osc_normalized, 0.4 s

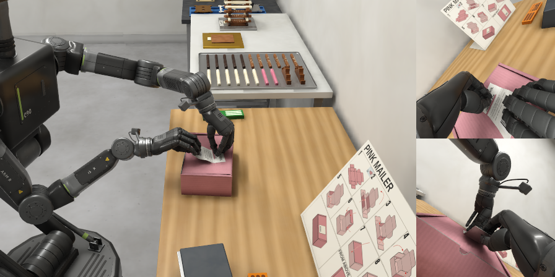R 590 78 112, 77 30 -56, 52 21 83, 0, tips 15 43 123, 21 56 125, 4 56 125, -12 52 122, -28 54 109. L 654 111 94, -7 -7 -100, -98 22 5, 0, tips 14 -41 124, 22 -51 126, 4 -48 124, -12 -51 122, -28 -53 109. Base. Camera 954 -1036 896, -23 81 -54, 96 28 0

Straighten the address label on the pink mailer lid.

[0.002, 0.000, -0.001, 0.000, 0.000, 0.000, 0.99, 0.000, 0.000, 0.000, 0.001, -0.009, -0.003, -0.001, -0.012, 0.004, 0.000, -0.007, 0.000, 0.000, 0.000, 0.000, -0.038, 0.125, 0.168, -0.001, 0.001, -0.070, 1.00, 0.000, 0.000, 0.000, 0.000, 0.000, 0.000, 0.000, 0.000, 0.000, 0.000, 0.000, 0.000, 0.000, 0.000, 0.000, 0.000, 0.000, 0.000]
